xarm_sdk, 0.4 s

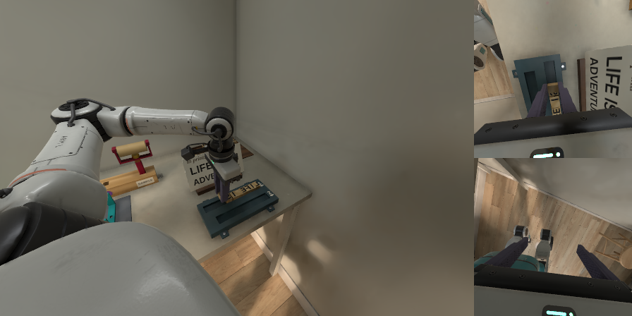R 273 -182 226, 0 0 -100, 0 -100 0, 128. L 356 363 63, 4 11 -99, 22 97 12, 27. Base. Head 45 34. Camera 132 63 455, 58 59 -56, 71 -70 0
right.set_servo_cartesian([272.6, -181.7, 226.2, 180.0, 0.1, 0.0])
right.set_gripper_position(850)
left.set_servo_cartesian([356.3, 362.5, 62.6, 173.2, 0.5, 167.0])
left.set_gripper_position(178)
base.move(0.0, 0.0, 0.0)
head.move(45.3, 33.8)

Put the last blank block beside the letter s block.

right.set_servo_cartesian([272.6, -181.9, 226.0, 180.0, 0.1, 0.0])
left.set_servo_cartesian([356.3, 364.1, 54.3, 173.2, 0.5, 166.9])
left.set_gripper_position(1)
head.move(45.2, 33.8)
